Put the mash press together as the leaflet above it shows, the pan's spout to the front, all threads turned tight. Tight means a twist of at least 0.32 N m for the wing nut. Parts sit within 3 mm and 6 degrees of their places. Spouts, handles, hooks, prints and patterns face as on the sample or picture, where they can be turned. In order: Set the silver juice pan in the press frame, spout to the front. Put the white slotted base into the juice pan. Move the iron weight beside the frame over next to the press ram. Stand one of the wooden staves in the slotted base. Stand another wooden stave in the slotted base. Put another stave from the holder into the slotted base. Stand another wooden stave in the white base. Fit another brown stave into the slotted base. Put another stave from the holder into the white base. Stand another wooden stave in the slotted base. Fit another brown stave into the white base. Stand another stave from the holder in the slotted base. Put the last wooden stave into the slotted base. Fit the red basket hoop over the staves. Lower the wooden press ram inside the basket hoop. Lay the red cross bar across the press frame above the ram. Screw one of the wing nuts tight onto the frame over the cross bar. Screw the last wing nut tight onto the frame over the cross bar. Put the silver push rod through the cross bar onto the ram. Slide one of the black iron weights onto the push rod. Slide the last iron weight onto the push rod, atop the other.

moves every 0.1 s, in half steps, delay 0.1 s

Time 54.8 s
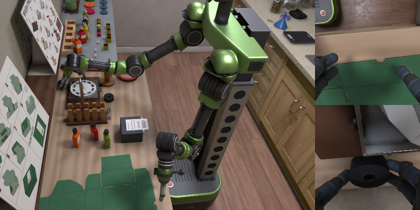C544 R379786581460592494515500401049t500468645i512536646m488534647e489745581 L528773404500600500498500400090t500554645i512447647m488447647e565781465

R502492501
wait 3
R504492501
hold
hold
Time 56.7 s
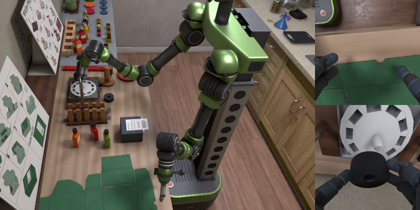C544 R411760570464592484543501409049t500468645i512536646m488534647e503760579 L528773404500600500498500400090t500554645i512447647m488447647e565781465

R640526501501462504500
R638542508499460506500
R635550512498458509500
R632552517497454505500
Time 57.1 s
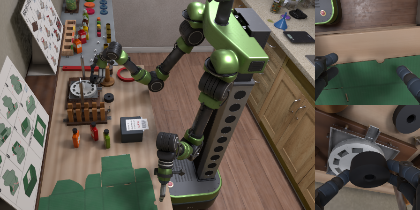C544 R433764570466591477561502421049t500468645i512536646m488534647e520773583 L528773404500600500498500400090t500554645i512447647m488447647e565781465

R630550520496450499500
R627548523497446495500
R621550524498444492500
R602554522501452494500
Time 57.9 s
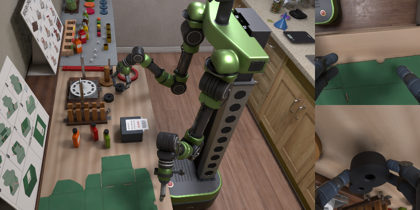C544 R466782575484591463591500459049t500468645i512536646m488534647e558785594 L528772404500600500498500400090t500554645i512447647m488447647e565781465

hold
hold
hold
R500504502
R500514502502500500500
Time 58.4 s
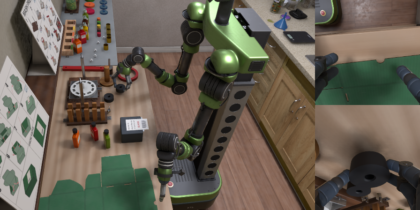C544 R467782575485592463592499460049t500468645i512536646m488534647e559785594 L528773404500600500498500400090t500554645i512447647m488447647e565781465

R502522500
R502522500
R502518500
R502514501
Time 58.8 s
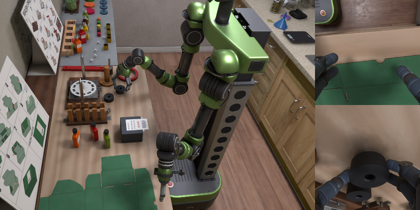C544 R467786575485592463592499460049t500468645i512536646m488534647e561785594 L528773404500600500498500400090t500554645i512447647m488447647e565781465

R502508501
hold
hold
hold
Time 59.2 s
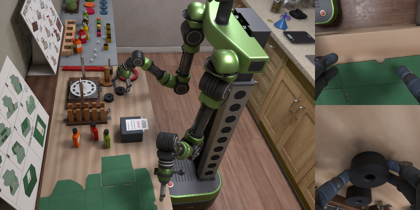C544 R467788575485592464592499460049t500468645i512536646m488534647e562785594 L528773404500600500498500400090t500554645i512447647m488447647e565781465

hold
R502500501500502500500t500516497i500490499m500484497
Rt500505499i500496500m500494499
Rt500499500i500501500m500501500
Rt500498500i500502500m500502500
R500496500t500497500i500503500m500503500
R500490500t500496500i500504500m500504500
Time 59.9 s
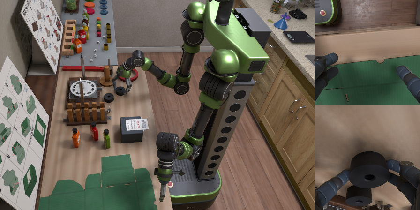C544 R467788575485592464591499459053t500466645i512537646m488536647e563785594 L528773404500600500498500400090t500554645i512447647m488447647e565781465

R502476501t500491500i500507500m500507500
R502462501i500504500m500505500
R502450501i500501500
R502444501t500505501i500495501m500495500
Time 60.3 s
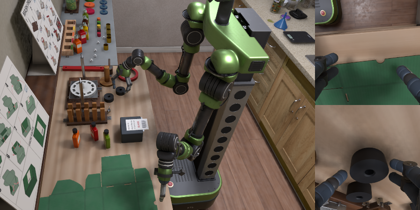C544 R467785575485592464591499459066t500458645i512543646m488542647e560785594 L528773404500600500498500400090t500554645i512447647m488447647e565781465

R500440502t500512501i500488501m500488500
R500442502t500512500i500488500m500488500
R500456502t500512500i500488500m500488500
Rt500512500i500487500m500488500
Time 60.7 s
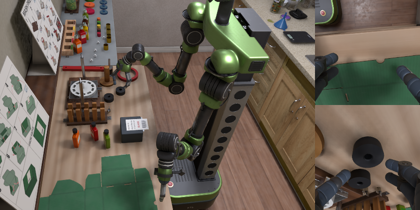C544 R467776575485592464591499459049t500467646i512534647m488533647e553784593 L528773404500600500498500400090t500554645i512447647m488447647e565781465

Rt500511500i500488500m500488500
Rt500504499i500497499m500497499
Rt500510497i500492498m500491498
Rt500503499i500497499m500497499
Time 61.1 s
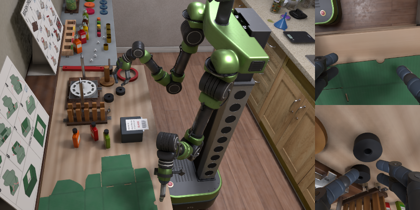C544 R467773575485592464591499459025t500479645i512521647m488521647e550784593 L528773404500600500498500400090t500554645i512447647m488447647e565781465

R502500500t500510497i500491498m500492498
Rt500498502i500499501m500500501
R502494500t500504499i500497499m500497499e500494500 L502492501e500494500
R502482501t500495502i500503501m500502501e500484500 L502482501e500484500
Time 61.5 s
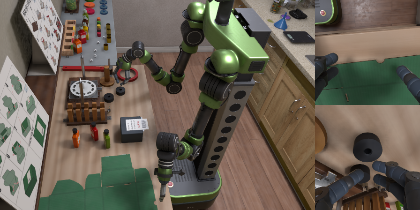C544 R467773575485592464591499459012t500486643i512515645m488515645e550784593 L528773404500600500498500400090t500554645i512447647m488447647e565781465

R502466501i500502501m500502501e498468500 L502466501e500468500
R502452501e498456500 L502454501e500456500
R502440501e494446499 L502440501e497446497
R500432502e489442498 L502432501e494442493
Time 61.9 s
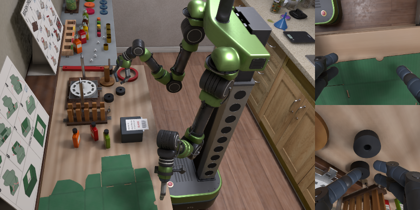C544 R467768575485592464591499459019t500482645i512518646m488517646e550780593 L528768404500600500498500400090t500554645i512447647m488447647e565777465

R500436502e492442500 L502434500e495442495
R500440502e496444499 L500440502e498444499
R502444501e500446500 L500444502e500446500
R502444501e498446500 L502444501e500446500
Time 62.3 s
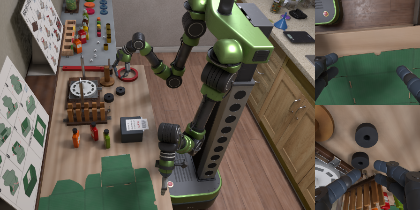C544 R467758575485592464591499459019t500481645i512518647m488518647e549770593 L528758404500600500498500400090t500554645i512447647m488447647e564768464

R502444501e498446500 L502442501e500446498
R502446501e500446500 L502444501e500446500
R502446501e500446500 L502446501e500446502
R502446501e500446500 L502446501e500446502
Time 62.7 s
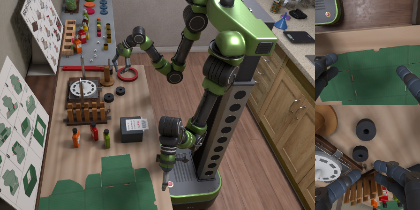C544 R467749575485592464591499459020t500481645i512518647m488518647e549761593 L528749404500600500498500400090t500554645i512447647m488447647e564759464

R502446501e500446500 L502446501e500446502
R502444501e500446500 L502444501e500446500
R502446501e500446500 L500444502e500446500
R502446501e500446500 L500444502e500446500
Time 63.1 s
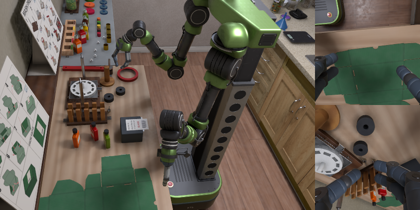C544 R467739575485592464591499459020t500481645i512518647m488518647e549750593 L528739404500600500498500400090t500554645i512447647m488447647e564748464

R500446502e500446500 L500446502e500446502
R500450502e504446501 L502450500e503446505
R502458501e511448502 L502458501e509450510
R502472501e511462502 L502470501e506464509
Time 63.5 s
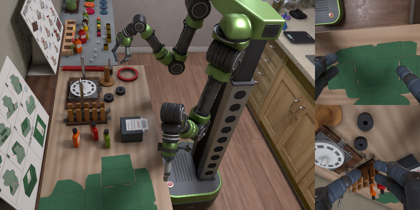C544 R467731575485592464591499459020t500481645i512518647m488518647e549743593 L528731404500600500498500400090t500554645i512447647m488447647e564741464

hold
hold
hold
R491508471499514502500
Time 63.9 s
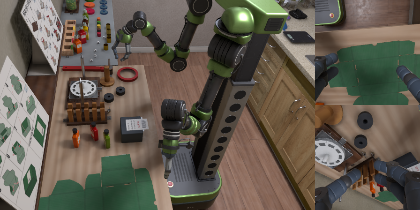C544 R467728575485592464591499459020t500481645i512518647m488518647e551739593 L528728404500600500498500400090t500554645i512447647m488447647e565736466

R484522442497532503500
R474542410495548503500
R468554393493558504500
R465562383490564502500
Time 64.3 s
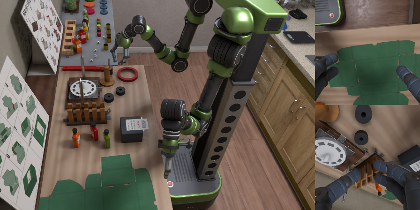C544 R464731568479591465585499447020t500481645i512518647m488518647e552739592 L528727404500600500498500400090t500554645i512447647m488447647e565736465

R462564379488566503500
R462564379489568505500
R460564378489568505500
R461564380491568504500 L502498501
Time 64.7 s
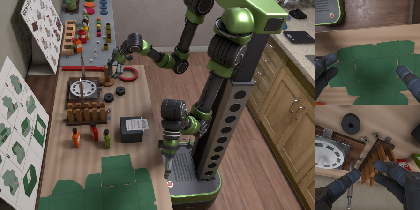C544 R457742548466589470560496420020t500481645i512518647m488518647e550738586 L528727404500600500498500400090t500554645i512447647m488447647e565736465

R461564384490566502500
R466566401490554502500
R472564427492540502500
R482546459494524499500
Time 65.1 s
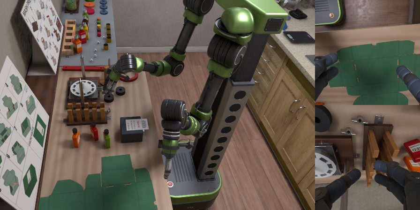C544 R451753529455587480527492404020t500481645i512518647m488518647e541735575 L528728404500600500498500400090t500554645i512447647m488447647e565736465

hold
hold
R502500501
hold
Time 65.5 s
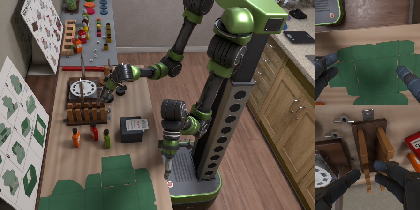C544 R448759523454587483517490402020t500481645i512518647m488518647e539733571 L528728404500600500498500400090t500554645i512447647m488447647e565736465

hold
hold
hold
R500500502
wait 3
R503510505
R504522507500500502500
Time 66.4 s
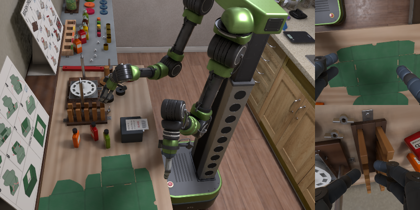C544 R448759523454587483517490402020t500481645i512518647m488518647e539733571 L528728404500600500498500400090t500554645i512447647m488447647e565736465

R504530507
R503532503
R502532501
R502532501t500504500i500496500m500496500
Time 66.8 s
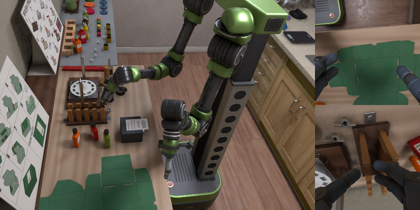C544 R448763524453587483517490402020t500481645i512518647m488518647e540734572 L528727404500600500498500400090t500554645i512447647m488447647e565736465

R502524501i500495500m500495500
R500514502t500505500i500495500m500495500
Rt500505500i500495500m500495500
Rt500505500i500495500m500495500
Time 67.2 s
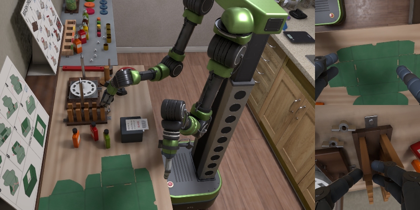C544 R448768523453587483517490402012t500485645i512514647m488514647e541734573 L528728404500600500498500400090t500554645i512447647m488447647e565736465

Rt500501500i500499500m500499500
R502498501t500504498i500496498m500496498
R506478499t500508496i500493497m500493497
R505454497t500511495i500492496m500492496
R499440513
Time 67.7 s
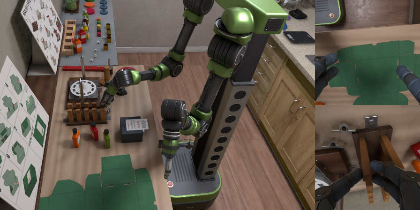C544 R448767523453587483517490402008t500486645i512512647m488512647e541734573 L528728404500600500498500400090t500554645i512447647m488447647e565736465

R488442534i500491497m500491497
R467452566500498500500
R443458588
R424466603
